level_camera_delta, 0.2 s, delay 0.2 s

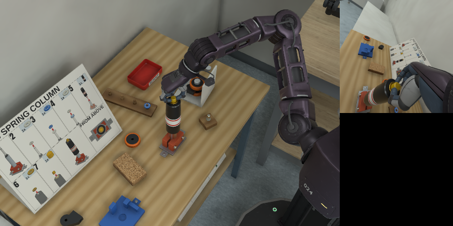R 10 1029 808, 0 100 0, -95 1 -30, 6, tips 14 25 90, 15 50 92, 5 37 59, -8 34 53, -18 33 48. Base. Camera 1283, 0 80 59, 100 0 0

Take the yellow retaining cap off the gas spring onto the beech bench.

R501488500500500500494t502518490i504480486m500500496r500500497l500501497 B500500500
